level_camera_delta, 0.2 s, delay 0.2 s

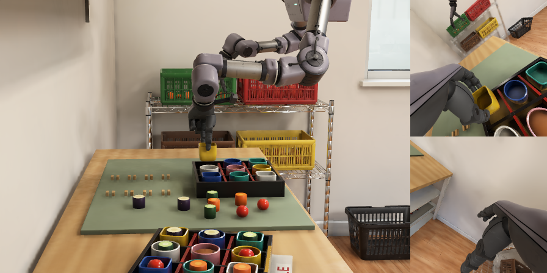R 27 288 2448, 0 100 0, -100 0 -7, 96, tips 15 -12 123, 26 105 124, 5 106 125, -16 106 122, -40 102 103. L 9 358 1669, 0 100 0, 7 0 -100, 48, tips 15 -15 124, 23 -77 125, 5 -77 125, -12 -43 56, -28 -40 51. Base. Camera 478, 0 20 98, 100 0 0

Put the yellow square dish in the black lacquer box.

R500500501 L499509498500499500485t501488498i499506499m500506499r500500500l500500500 B500500500
